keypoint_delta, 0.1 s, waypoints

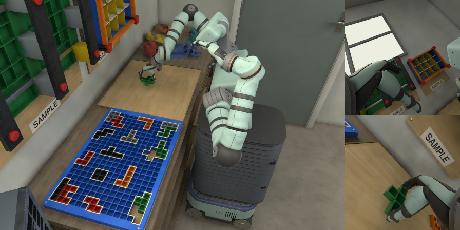R -131 877 1345, 0 100 1, -95 0 30, 71, tips 13 -2 104, 18 82 105, 3 82 105. L 117 480 902, -52 58 63, 59 77 -22, 81, tips 13 10 103, 18 -89 104, 3 -90 105. Base. Camera 954, 1 65 76, 100 -2 0

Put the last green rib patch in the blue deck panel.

R540500411487500505513500491t502518500i500488501m500494500 L500500501501500499501500499 B500500500
